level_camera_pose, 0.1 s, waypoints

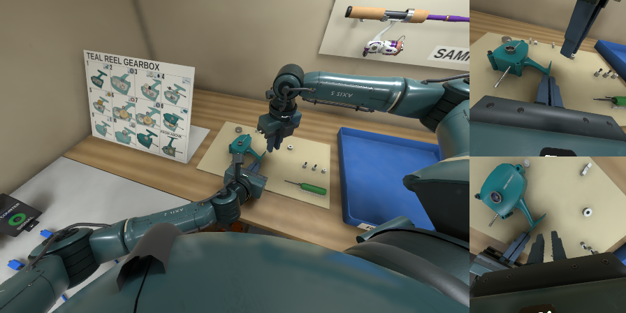R 122 399 393, 0 100 0, 89 0 45, 16. L 70 447 356, 43 34 84, 89 0 -46, 2. Base. Head -20 49. Camera 476, 0 75 66, 100 0 0
R530600348500600500589500545016 L517612339543534584589500454002 B500500500 E500500

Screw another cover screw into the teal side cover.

R537600347500600500560500580016 L517612339544534583588500453003 E498499
